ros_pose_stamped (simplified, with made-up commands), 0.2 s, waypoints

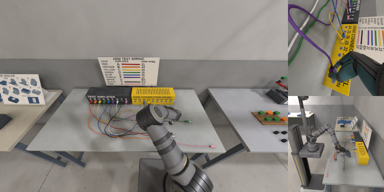R 566 -26 72, 54 -44 -72, 62 78 0, 4, tips 14 26 104, 13 48 106, 6 38 53. Base. Camera 22 161 760, 71 2 -70, 3 -100 0
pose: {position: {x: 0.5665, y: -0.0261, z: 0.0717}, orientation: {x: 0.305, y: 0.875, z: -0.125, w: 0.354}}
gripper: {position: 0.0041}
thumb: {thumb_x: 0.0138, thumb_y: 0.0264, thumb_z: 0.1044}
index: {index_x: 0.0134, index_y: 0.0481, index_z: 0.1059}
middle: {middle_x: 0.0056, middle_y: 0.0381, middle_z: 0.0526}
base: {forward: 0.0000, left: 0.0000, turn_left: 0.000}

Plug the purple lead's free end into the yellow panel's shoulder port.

pose: {position: {x: 0.5829, y: 0.0420, z: 0.0774}, orientation: {x: 0.128, y: 0.919, z: -0.054, w: 0.368}}
gripper: {position: 0.0000}
thumb: {thumb_x: 0.0155, thumb_y: 0.0371, thumb_z: 0.1014}
index: {index_x: 0.0154, index_y: 0.0380, index_z: 0.1019}
middle: {middle_x: 0.0056, middle_y: 0.0382, middle_z: 0.0525}
base: {forward: -0.0001, left: -0.0003, turn_left: 0.000}
